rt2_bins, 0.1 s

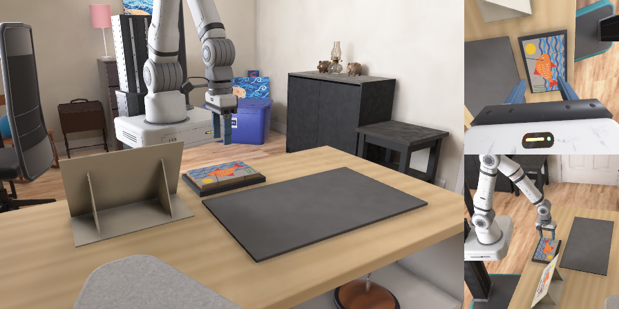R 425 -24 918, 1 0 -100, -97 24 -1, 65. Base. Camera 1161 -562 1179, -75 58 -33, 62 78 -3

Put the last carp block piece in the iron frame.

0 128 128 128 128 128 128 105 128 128 128
